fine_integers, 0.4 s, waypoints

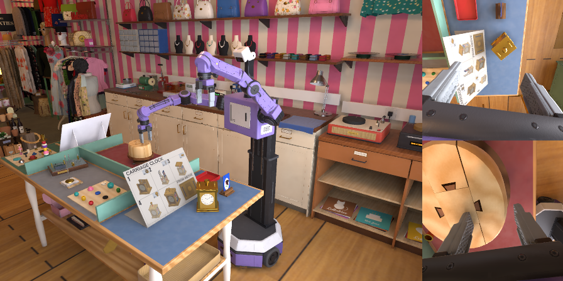R 573 -529 158, 1 0 -100, -98 -21 -1, 65. L 568 206 567, 0 0 -100, 0 100 0, 94. Base. Camera 1503 1457 934, -57 -74 -35, -79 62 -2
57284,-52936,15809,-24426,19648,-49,6477,56794,20554,56692,2,31409,4,9400,0,0,0

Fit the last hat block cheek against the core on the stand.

53234,-45689,24800,-24426,19653,-49,6477,56786,20563,56694,1,31405,1,9400,-2,0,-1
